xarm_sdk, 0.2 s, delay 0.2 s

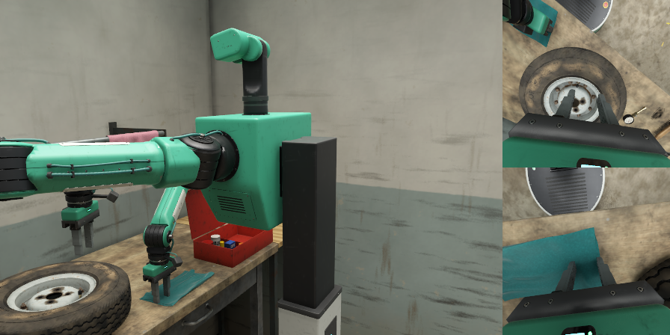R 362 118 15, 0 -1 -100, -8 100 -1, 40. L 409 349 255, 1 0 -100, -43 90 -1, 44. Base. Camera -548 971 656, 53 -83 -17, -84 -54 -2
right.set_servo_cartesian([361.8, 117.8, 14.5, -179.7, 0.0, -175.7])
right.set_gripper_position(313)
left.set_servo_cartesian([409.4, 348.7, 255.2, -179.7, 0.2, -154.6])
left.set_gripper_position(337)
base.move(0.0, 0.0, 0.0)

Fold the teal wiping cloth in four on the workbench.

right.set_servo_cartesian([361.4, 117.1, 10.7, -179.7, 0.0, -175.7])
right.set_gripper_position(314)
left.set_servo_cartesian([409.5, 348.6, 255.1, -179.7, 0.2, -154.6])
